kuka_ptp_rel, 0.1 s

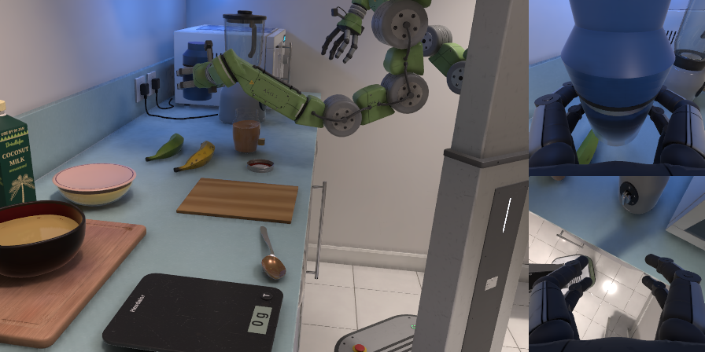R joints -10 22 90 15 91 -151 96, 570 -4 244, 6 45 -89, 99 -15 -1, 80, tips 18 -48 147, 18 48 147, -18 48 147, -18 -48 146. L joints 62 -12 66 63 92 -92 61, 522 540 191, 96 -7 -27, -7 -100 -1, 73, tips 19 45 146, 18 -44 146, -18 -47 146, -18 46 147. Torso joints 707. Base. Camera -837 1136 437, 80 -49 -34, -51 -86 4

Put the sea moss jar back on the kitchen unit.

R: PTP_REL {A1 0.02, A2 -0.07, A3 0.10, A4 -0.01, A5 0.04, A6 -0.03, A7 0.02}
R: GRIP(80.5)
L: PTP_REL {A1 0.01, A2 -0.06, A3 0.04, A4 0.05, A5 0.02, A6 -0.02, A7 0.02}
L: GRIP(57.7)
SET_base({forward 2.0, left -2.7, turn_left -0.69})
